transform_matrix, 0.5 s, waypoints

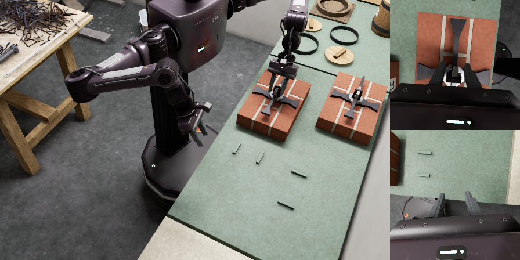R 396 -306 198, 38 18 -91, 42 -91 0, 42. L 404 129 129, 11 -38 -92, -96 -28 0, 38. Base. Camera 973 -944 1252, -45 47 -76, 72 69 0
right matrix: 0.821 0.423 0.384 0.396 0.383 -0.906 0.179 -0.306 0.424 0.000 -0.906 0.198; gripper: 0.042
left matrix: 0.255 -0.961 0.108 0.404 -0.884 -0.277 -0.376 0.129 0.391 0.000 -0.920 0.129; gripper: 0.038
base: 0.000 0.000 0.000

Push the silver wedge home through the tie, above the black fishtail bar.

right matrix: 0.821 0.423 0.384 0.395 0.383 -0.906 0.180 -0.306 0.424 -0.001 -0.906 0.198
left matrix: 0.399 -0.899 0.178 0.433 -0.821 -0.437 -0.367 0.103 0.407 0.000 -0.913 0.204; gripper: 0.082
